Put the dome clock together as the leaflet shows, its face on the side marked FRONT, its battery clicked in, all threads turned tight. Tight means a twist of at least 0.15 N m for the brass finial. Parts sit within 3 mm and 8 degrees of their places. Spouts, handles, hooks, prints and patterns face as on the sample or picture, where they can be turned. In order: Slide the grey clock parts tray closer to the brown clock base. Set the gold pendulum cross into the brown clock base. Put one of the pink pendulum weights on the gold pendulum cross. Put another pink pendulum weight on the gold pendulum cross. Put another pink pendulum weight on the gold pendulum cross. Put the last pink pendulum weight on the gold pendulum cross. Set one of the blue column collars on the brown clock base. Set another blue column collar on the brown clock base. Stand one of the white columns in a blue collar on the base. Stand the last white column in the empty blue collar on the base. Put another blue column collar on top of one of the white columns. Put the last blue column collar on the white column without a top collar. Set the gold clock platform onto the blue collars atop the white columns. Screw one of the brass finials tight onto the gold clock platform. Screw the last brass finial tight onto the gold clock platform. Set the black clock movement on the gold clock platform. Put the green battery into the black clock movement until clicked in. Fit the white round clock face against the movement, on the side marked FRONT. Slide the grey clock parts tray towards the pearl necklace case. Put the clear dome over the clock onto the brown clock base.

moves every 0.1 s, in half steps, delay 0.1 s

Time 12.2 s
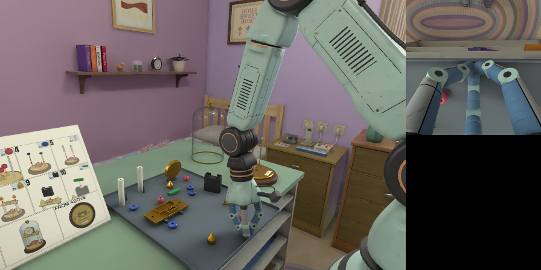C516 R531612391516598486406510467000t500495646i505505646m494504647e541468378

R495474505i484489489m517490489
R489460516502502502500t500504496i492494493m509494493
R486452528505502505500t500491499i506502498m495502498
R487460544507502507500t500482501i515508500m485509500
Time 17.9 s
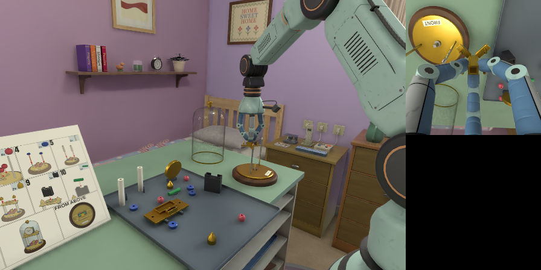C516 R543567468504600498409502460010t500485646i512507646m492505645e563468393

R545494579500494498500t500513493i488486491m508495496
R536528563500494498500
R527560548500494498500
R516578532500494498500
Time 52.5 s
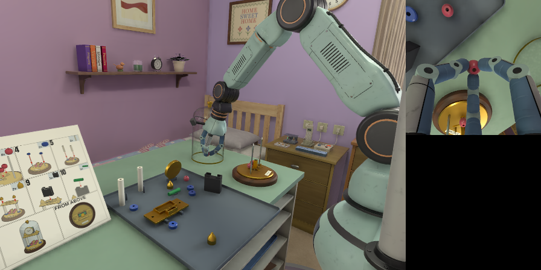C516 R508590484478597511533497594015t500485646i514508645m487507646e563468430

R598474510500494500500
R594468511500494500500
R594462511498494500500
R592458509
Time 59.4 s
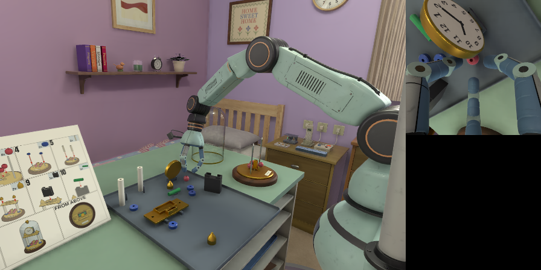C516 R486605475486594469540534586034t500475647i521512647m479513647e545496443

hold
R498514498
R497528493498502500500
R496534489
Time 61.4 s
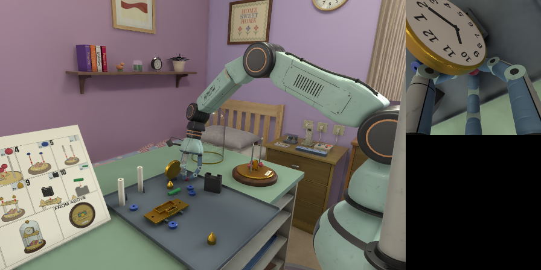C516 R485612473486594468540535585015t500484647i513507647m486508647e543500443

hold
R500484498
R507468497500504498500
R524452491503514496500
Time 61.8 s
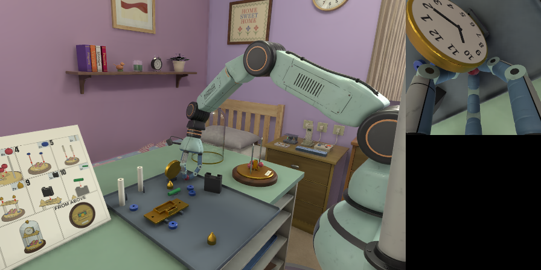C516 R486608473486594469541534584015t500484647i513507647m486509647e544497442

R544444485503524495500
R558434487503530495500
R566430495505532495500i493495496m509493495
R569428502505534495500t500509496i492495495m510493494
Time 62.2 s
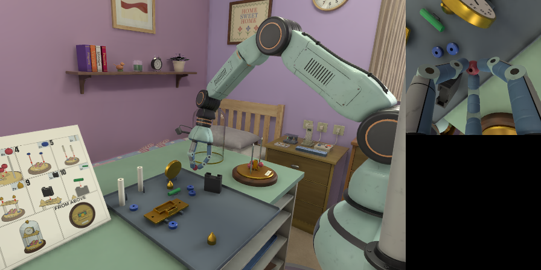C516 R497594471483595475559530575015t500484647i513507647m486509647e554479436

R568430506503534495500i490494495m511492494
R567430510503534495500t500510495
R569430512503534495500i490494495m511492494
R571430515503536496500
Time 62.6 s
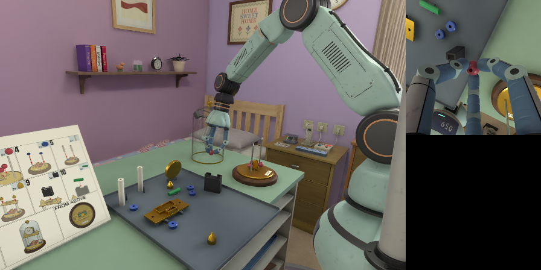C516 R512579473481597483578525557014t500485647i512507646m487508647e567465428

R569432514503534496500
R569430514503534496500t500508497i492494496m509493495
R567430512502534498500t500509496i491494495m511492494
R567430512502534500500t500510496
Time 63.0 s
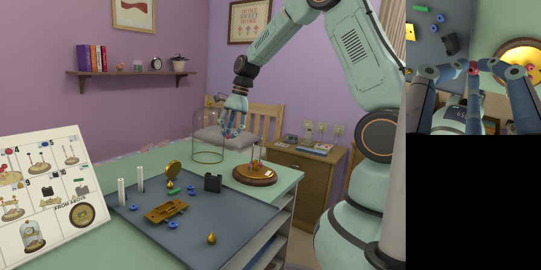C516 R526565476479597490589524538015t500484647i513507647m487508647e576457421

R569432512502534500500t500510495i490494494
R569432514502534500500
R567440514502534500500
R565462513500530500500
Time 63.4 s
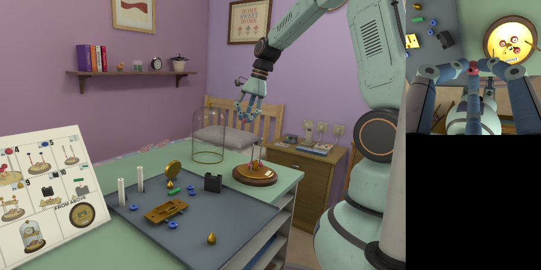C516 R542549479476597499596524511014t500485647i512507646m487508647e589448408

R561494513500526500500
R551532512502528502500t500508496i492494496m509492495
R541564510502530502500t500507497i494495497m507493496
R527584506501530504500t500508497m508493496
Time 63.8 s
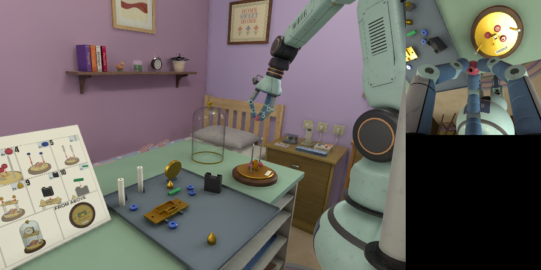C516 R553552481474597504596526492015t500484647i512507646m486508647e592447406

R518594504501532504500t500509496i492495496m509493495
R512598502501534506500t500510496i491494495m511492494
R508598502503534507500t500510495
R506592501503532507500
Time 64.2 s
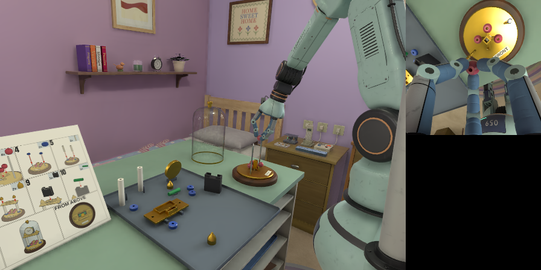C516 R557573482472595511590530469015t500484647i513507646m486508647e591450414

R502582498501530506500
R502562498501522506500
R502542498501514504500
R502522500500508502500t500509496i492494495m509493494
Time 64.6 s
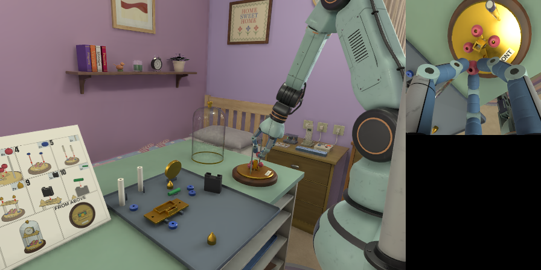C516 R557589482471594517581534453014t500485647i513507646m487508647e588455425

Rt500507497i494495497m508494496
hold
hold
R502512498502500502500
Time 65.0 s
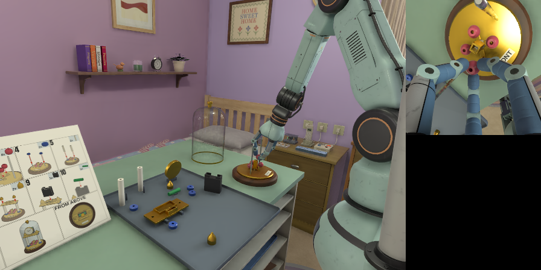C516 R557590482471594518580534451015t500484647i513507647m486508647e587457427

R504524499501500504500
R504532501499500504500
R502532500499500504500
R502528500
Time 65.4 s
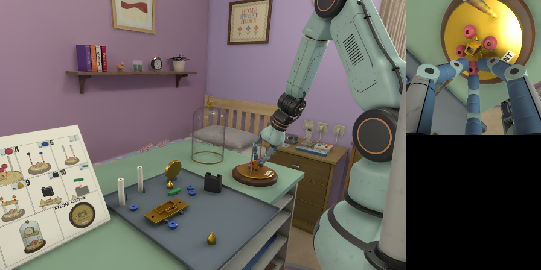C516 R558596482468593518579536451015t500484647i513507647m487508647e587459431

R502522500
hold
hold
R500500500
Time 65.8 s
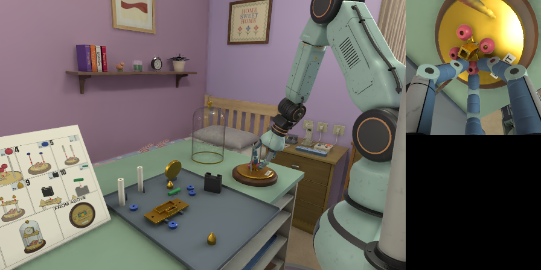C516 R558600482468593518579537451015t500484647i513507647m487508647e586462435

hold
hold
R500502500
R498506500
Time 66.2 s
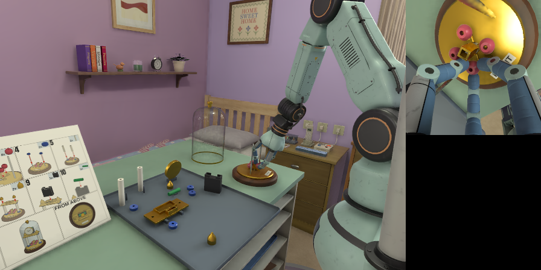C516 R558600482468593518579537451015t500484647i513507647m487508647e586462435

R496506499
R496502499t500506498i495497498m506495497
Rt500502499i498499499m502498499
Rt500499500i501500500m499501500
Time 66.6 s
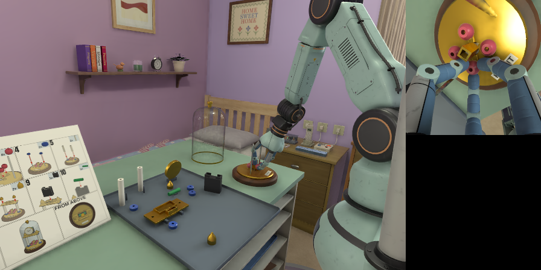C516 R558601482468593518579537451015t500484647i513507647m486508647e585463436

Rt500497500i503501500m497502500
Rt500495500i504502500m496502500
Ri505503500m495502500
Rm497501500
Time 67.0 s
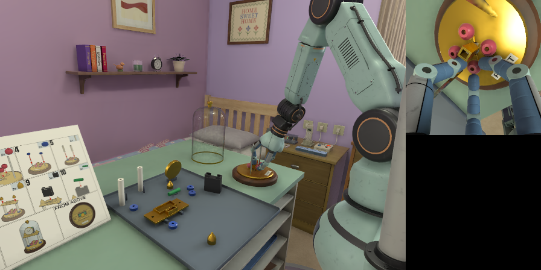C516 R558601482468593518579537451022t500480647i516509647m483510647e585463435

Ri502502500
hold
hold
R505486497
R507466495t500495499i504502499m496502499
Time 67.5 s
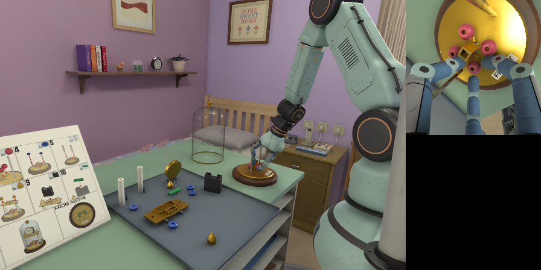C516 R558601482468593518579537451027t500478647i519511647m481511647e585463435

R505442495501494496500t500493499i506504499m494504499
R499422496500490492500
R493408494500488492500t500496500i504502500m496502500
R488404491500488490500
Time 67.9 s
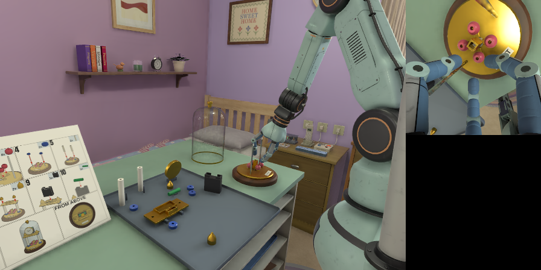C516 R558589481469594517582535454038t500473646i523514646m477514646e588456425

R479406485499488487500
R467418481498488489500
R452448476498490491500
R441484469498490491500
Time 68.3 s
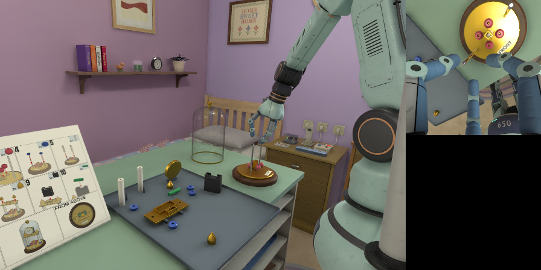C516 R554568478475596514588528462042t500471646i525514646m475514646e591449409

R430518465498488491500
R422542461498488491500
R421550459497488493500
R419548457497486493500
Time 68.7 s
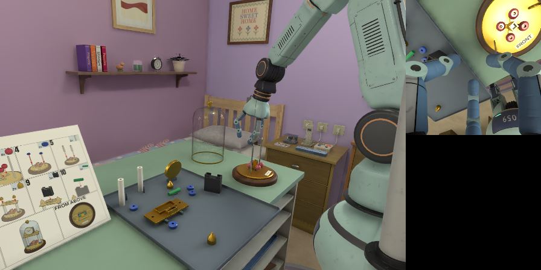C516 R537572470482598511593520470042t500471646i525514646m475514646e582451411

R418538454498486491500
R414530454498486491500
R410520453497486493500
R408512450495486493500
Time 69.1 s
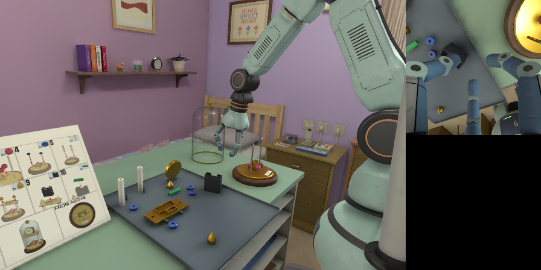C516 R519580460488599508597513480042t500471646i525514646m475514646e570456413

R408510450496488491500
R414518454495488493500
R423540460495486493500
R441564469497486493500
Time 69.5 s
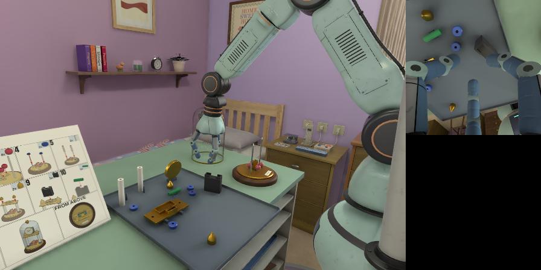C516 R499584449494600504599506489042t500471646i525514646m475514646e556463413

R459578481497488493500
R476580489497488495500
R489564496496490497500
R498544500498494498500
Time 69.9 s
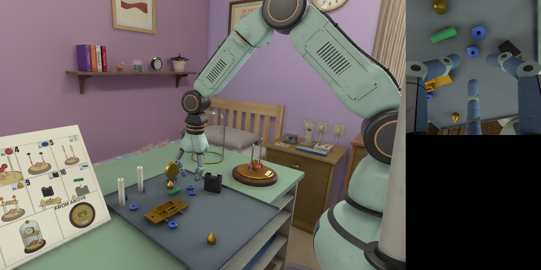C516 R491600445499600501600501499042t500471646i525514646m475514646e544474417

R502522500
hold
R500500500
hold
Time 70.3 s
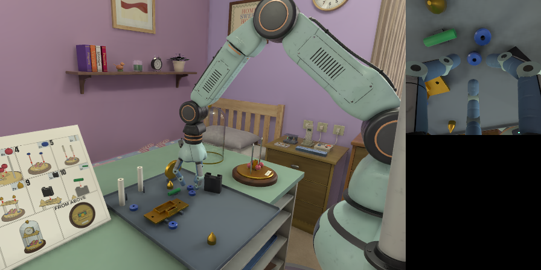C516 R491604445500600501600500500042t500471646i525514646m475514646e543476418

R500502500498500500500
R504516501
R505530503498500500500
R502534502
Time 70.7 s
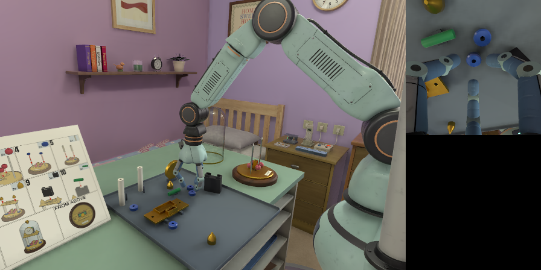C516 R492607445500600500600500500042t500471646i525514646m475514646e542477418

R500532500
R500520500
hold
hold
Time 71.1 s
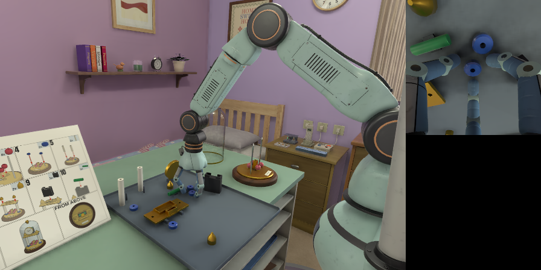C516 R492612446500600499600500500042t500471646i525514646m475514646e540481420

Rt500505500i496498500m504498500
hold
hold
Rt500505500i496498500m504498500
Rm504498500
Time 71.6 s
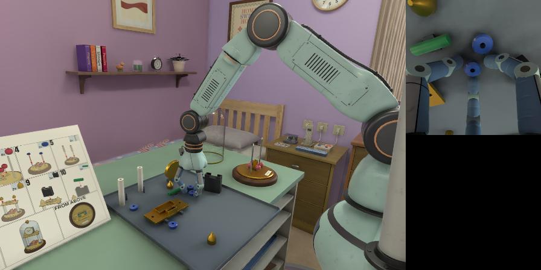C516 R492612446500600499600500500034t500475646i522512646m478513646e540481420

Rt500504500i496498500m504498500
Rt500505500i496498500m504498500
Ri496498500m504498500
Rt500505500i496498500m504497500
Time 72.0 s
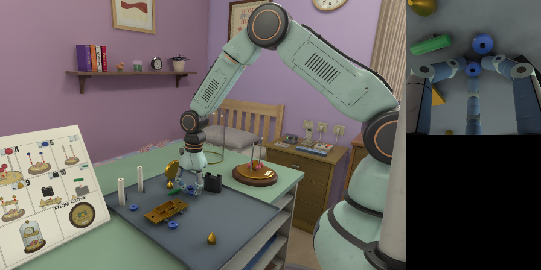C516 R492612446500600499600500500023t500481647i517510646m483510647e540481420

Rt500499500i496498500m499500500
Rt500502499i498498499m503497498
Rt500506497i494496496m508495496
Rt500508497i494496496m509495496
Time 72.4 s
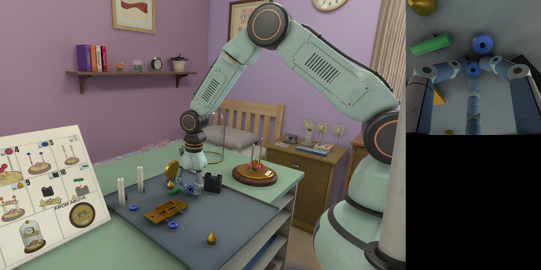C516 R492612446500600499600500500022t500481647i516509647m483510647e540480420

Rt500507497
hold
hold
R500484500i494497497
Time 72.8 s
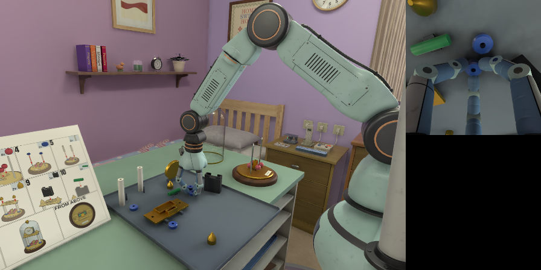C516 R492612446500600499600500500019t500483646i515508646m484510646e540481420

R502462500
R507436504500498500500t500503499
R519420508500494500500t500502500i497499499m502498499
R535418517500492500500t500499503i502501504m498501504
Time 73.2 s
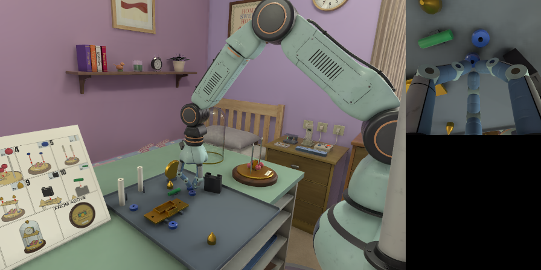C516 R493604446500600499600500501006t500488644i510506643m491506643e544476419

R529450516t500500503i502501504m498501504
R512484509t500501502i501501503m499500503
R500500502t500504500i497498500m504498500
Rt500506500i495497500m505497500
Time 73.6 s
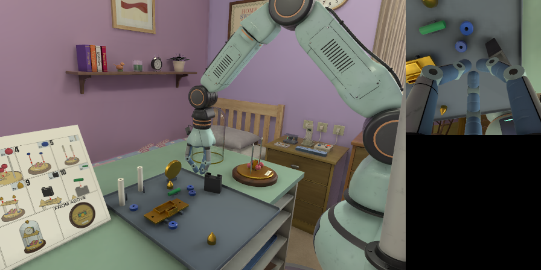C516 R498593449500600499600500505009t500488647i511507647m489506647e551468417

Rt500505500m505497500
Rt500501500i501500500m500499500
R500496500t500484499i512507499m487507499
R498490500t500483499i517510500m482510499
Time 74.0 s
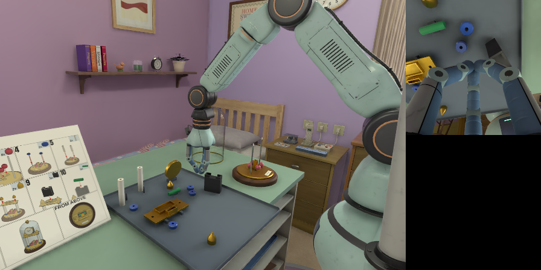C516 R498593449500600499600500505001t500493647i508505647m493504648e551468417

R496492497t500481500i515509500
R493500494500502500500t500490500
R489510494
R485516493
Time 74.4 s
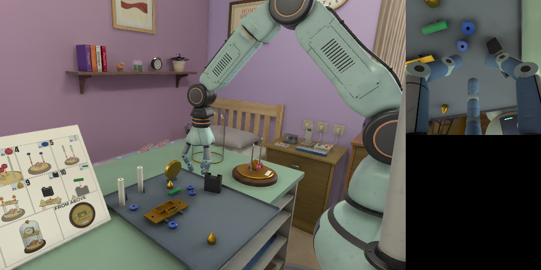C516 R497592448500600499600500504040t500472647i524514647m476514647e550468416

R484520490500502500500
R484520489
R488522491
R491528496500502502500
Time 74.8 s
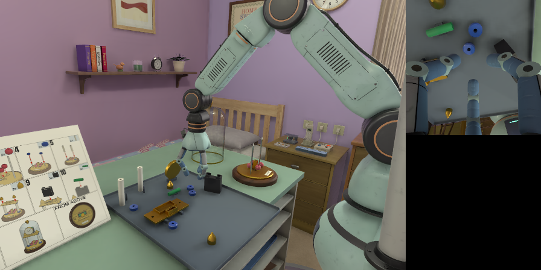C516 R494596446500600499600500503042t500471647i525515647m475514647e548471416

R496530499
R498526500502502500500
R500522498
R500516498
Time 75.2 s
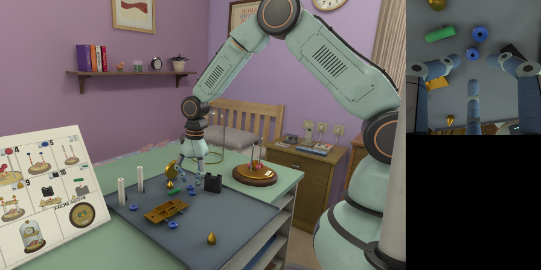C516 R492602446500600500600500502042t500471647i525515647m475514647e545474418

R500508500
hold
hold
R498518502498502500500
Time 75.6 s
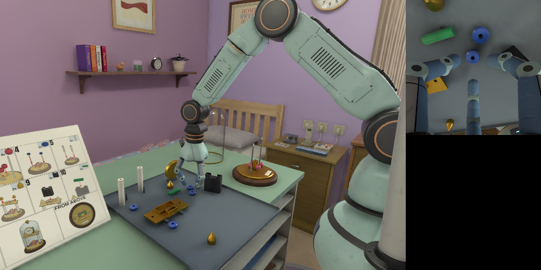C516 R492604445500600500600500501042t500471647i525515647m475514647e544475418

R497534504
R497540504
R500534500
R500522498
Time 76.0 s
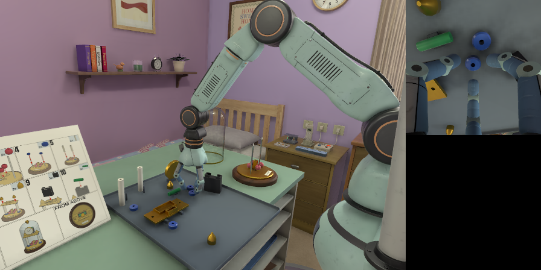C516 R492610446500600499600500500042t500471647i525515647m475514647e541479420

hold
R500500500
Rt500505500i496498500m505498500
hold
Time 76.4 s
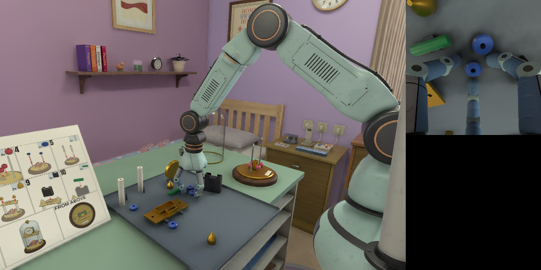C516 R492612446500600499600500500042t500471647i525515647m475514647e540481420

Rt500505500i496498500m505497500
Rt500505500i496497500m505497500
Rt500505500i496497500m504497500
Rt500505500i496497500m505497500
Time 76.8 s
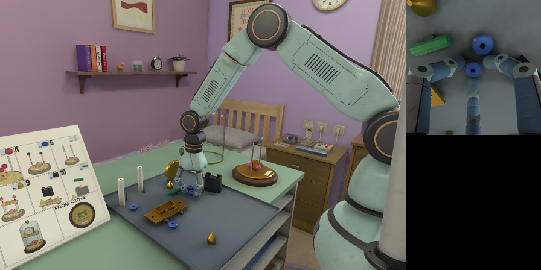C516 R492612446500600499600500500029t500478647i520512647m481511647e540481420

Rt500505500i496498500m505497500
Rt500505500i495498500m505497500
Rt500500499i498499500m500500499
Rt500504498i496498498m505496497
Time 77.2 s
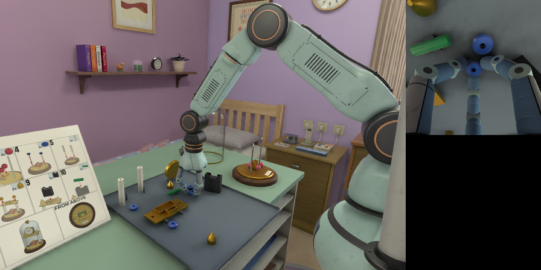C516 R492612446500600499600500500022t500482647i517510647m484510648e540481420

Rt500507496i492495495m510494494
Rt500507497m510494495
Ri493496497m509495496
hold
